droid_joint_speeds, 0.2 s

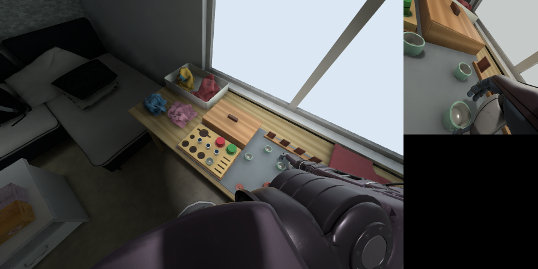R joints -50 61 1 77 72 1 5, 199 -535 804, 0 0 -100, 94 -35 0, 59, tips 13 4 105, 20 74 105, 5 75 105, -8 34 55, -18 33 50. Torso joints 803. Base. Head -21 57. Camera 114 -28 1510, 51 -19 -84, -35 -94 0

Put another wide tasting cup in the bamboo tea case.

[0.05, -0.03, -0.02, -0.02, -0.02, -0.02, -0.02, 0.28, 0.000, 0.000, 0.000, 0.000, 0.000, 0.000, 0.000, 0.000, 0.000, 0.000, 0.000, 0.000, 0.000, 0.000, 0.000, 0.000, 0.000, 0.000, 0.00, 0.00, 0.00]
